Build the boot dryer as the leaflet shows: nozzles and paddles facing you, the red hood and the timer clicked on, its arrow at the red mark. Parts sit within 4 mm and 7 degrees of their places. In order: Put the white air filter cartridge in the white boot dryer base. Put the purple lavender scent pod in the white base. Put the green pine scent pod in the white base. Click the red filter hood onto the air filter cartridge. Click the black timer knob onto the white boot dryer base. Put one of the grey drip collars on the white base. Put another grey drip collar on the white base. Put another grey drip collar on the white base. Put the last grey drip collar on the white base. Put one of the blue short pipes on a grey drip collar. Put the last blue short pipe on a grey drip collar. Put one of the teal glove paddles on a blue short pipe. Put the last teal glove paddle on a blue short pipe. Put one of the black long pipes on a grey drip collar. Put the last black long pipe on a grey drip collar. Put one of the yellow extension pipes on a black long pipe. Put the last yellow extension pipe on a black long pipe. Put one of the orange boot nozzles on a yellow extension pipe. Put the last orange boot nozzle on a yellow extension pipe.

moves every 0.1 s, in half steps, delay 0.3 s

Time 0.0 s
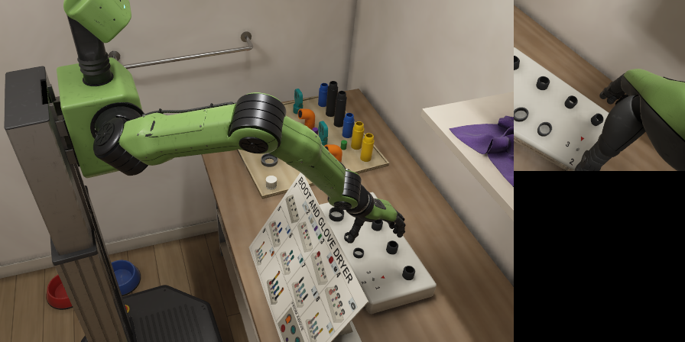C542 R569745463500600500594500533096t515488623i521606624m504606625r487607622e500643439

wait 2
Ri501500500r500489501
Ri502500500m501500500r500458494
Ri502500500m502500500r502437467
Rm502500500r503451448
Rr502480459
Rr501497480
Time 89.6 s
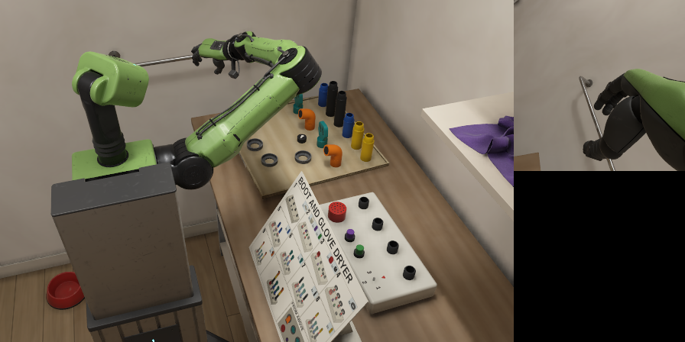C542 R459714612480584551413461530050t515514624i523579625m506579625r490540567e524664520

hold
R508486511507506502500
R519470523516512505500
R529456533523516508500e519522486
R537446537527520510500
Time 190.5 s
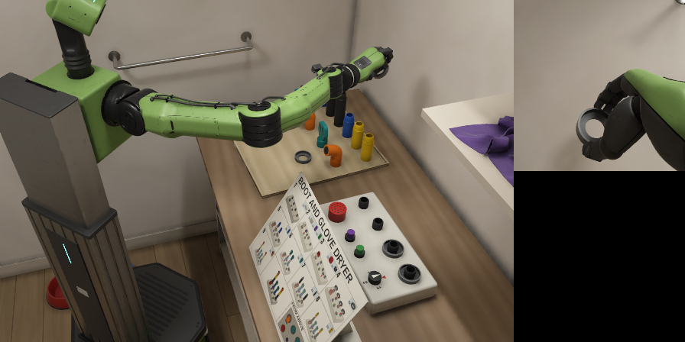C542 R587700580554563556562425523051t515513624i524579625m506579625r490543556e501681490

R530498440514534500500e500540494
R528502440514534502500e500536496
R526506438516534502500e500546500
R524506438514536504500
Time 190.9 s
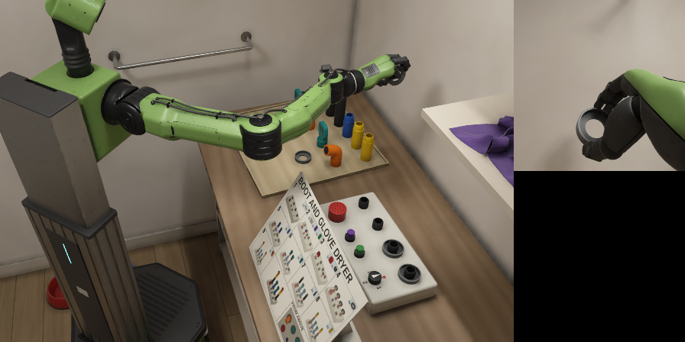C542 R596698567568556547565424498051t515513624i524579625m506579625r490543556e501689488

R520510438514534506500e500530504
R516510438514534508500e500514504
R512512436514534508500e500518504
R510520438514534508500e500526506
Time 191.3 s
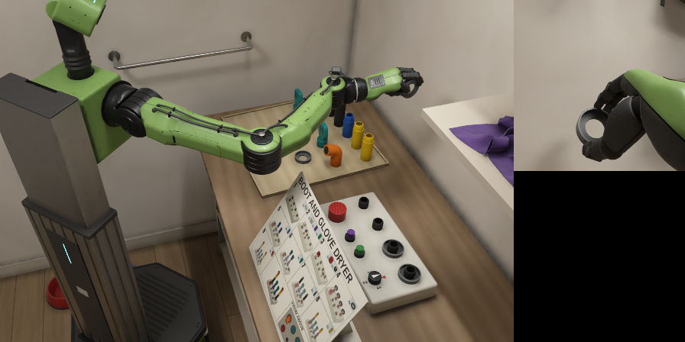C542 R602700553577554534563427472051t515513624i524579625m506579625r490543556e501699487

R508524438514534508500
R504526440514534510500
R500528444514534512500
R498530446514532514500
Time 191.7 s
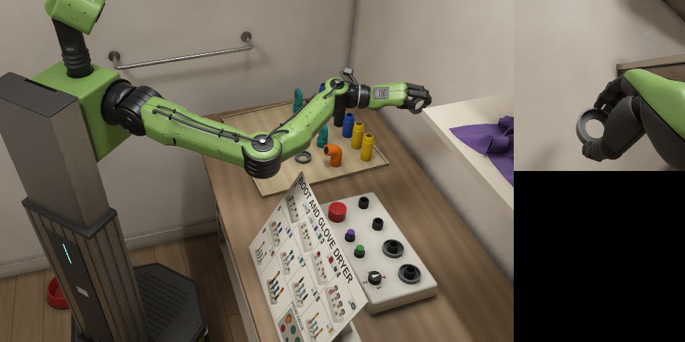C542 R606704539581556520557436449051t515513624i524579625m506579625r490543556e502704489

R496534448514532514500
R492538450514532514500
R488538452514532516500
R486538458514530516500
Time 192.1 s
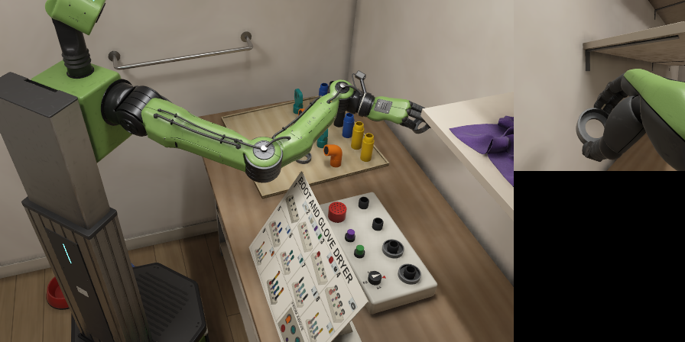C542 R606711526578562506547448429051t515513624i524579625m506579625r490543556e502710492

R484542462514530516500
R482544464514530518500
R480544466514528520500
R478544470514528520500
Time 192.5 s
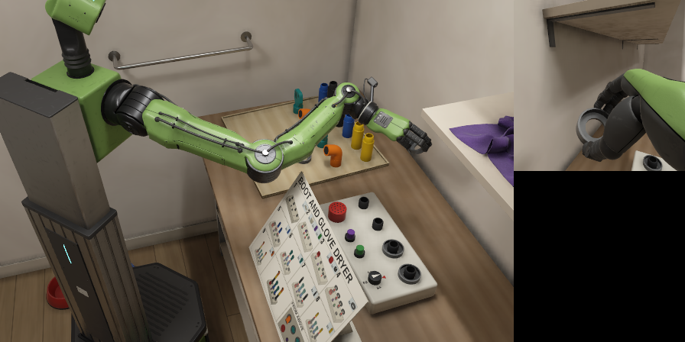C542 R603720516570571496534461414051t515513624i524579625m506579625r490543556e503714496

R474544474514528520500
R472546478514528520500
R472546480514528522500
R470548482514526522500
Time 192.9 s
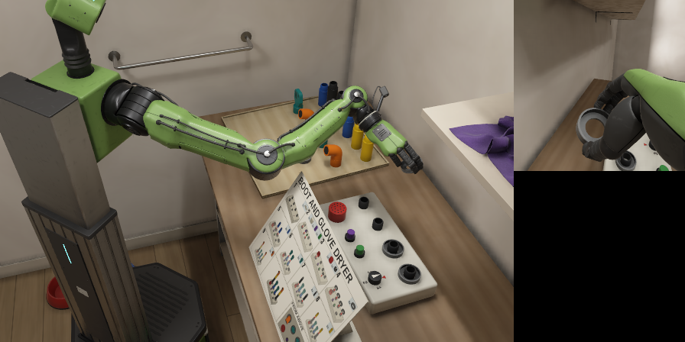C542 R599730509558581490519475405051t515513624i524579625m506579625r490543556e503718501

R470548486514526522500
R468548488514526522500
R466550490514526522500
R468556492514526520500
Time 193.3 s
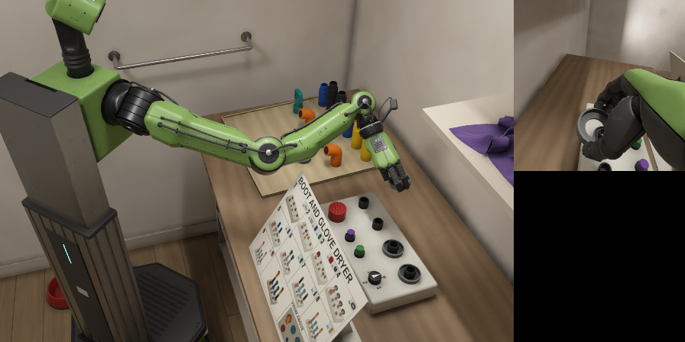C542 R592741505541590490502488401051t515513624i524579625m506579625r490543556e504719507

R474562492512522518500
R484572496506514510500
R492574498502508504500
R498564500500502500500
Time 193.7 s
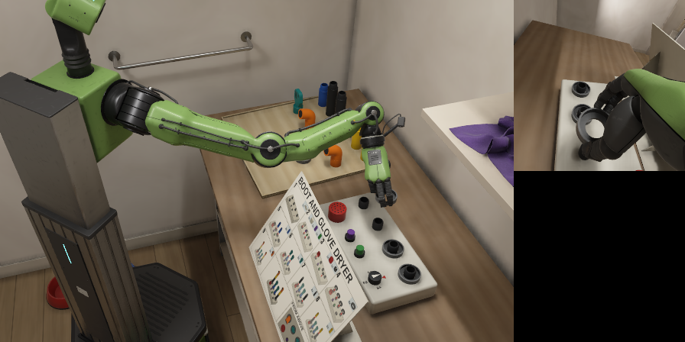C542 R585753503525597493483497401051t515513624i524579625m506579625r490543556e506719513

R500546500
R498524500
R500506500
hold
